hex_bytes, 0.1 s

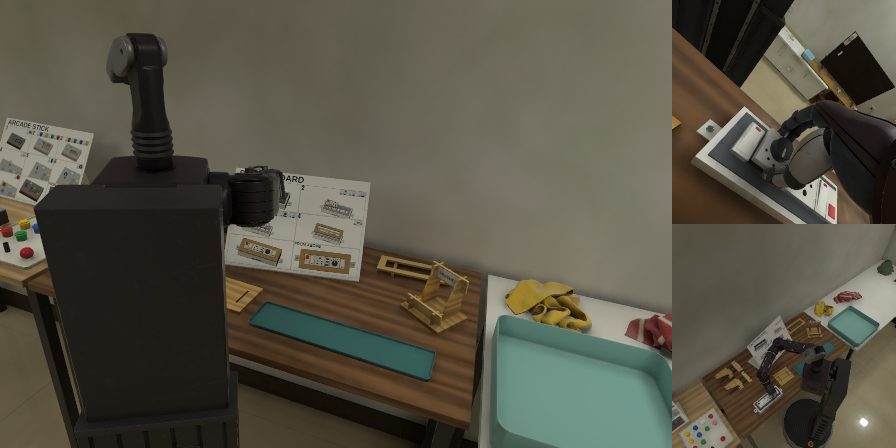R -432 651 979, -2 100 1, -32 1 -95, 39, tips 13 13 104, 20 65 105, 5 65 105, -9 36 47, -18 35 43. Base. Camera 722, 3 44 90, 100 -7 0

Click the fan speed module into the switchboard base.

7FF802832800800800B17800800800800800800800800800800800800800800800800800800
